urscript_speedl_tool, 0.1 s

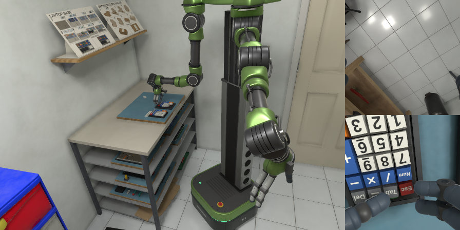R -195 853 1718, -4 99 -9, -40 -10 -91, 25, tips 0 -22 129, 12 21 131, -12 21 131. L 254 571 495, 0 100 1, 87 0 49, 126, tips 0 75 145, 12 -74 147, -12 -74 147. Base. Camera 906, -5 49 87, 100 10 0

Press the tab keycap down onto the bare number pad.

speedl(in_tool([0.001, -0.005, 0.038, 0.00, 0.00, 0.00]), a=5) # right
rq_move(203) # right
set_thumb([0.000, 0.000, 0.000]) # right
set_index([0.000, 0.000, 0.000]) # right
set_middle([0.000, 0.000, 0.000]) # right
speedl(in_tool([0.000, 0.000, 0.000, 0.00, 0.00, 0.00]), a=5) # left
rq_move(0) # left
set_thumb([0.000, 0.000, 0.000]) # left
set_index([0.000, 0.000, 0.000]) # left
set_middle([0.000, 0.000, 0.000]) # left
set_base([0.000, 0.000, 0.00])
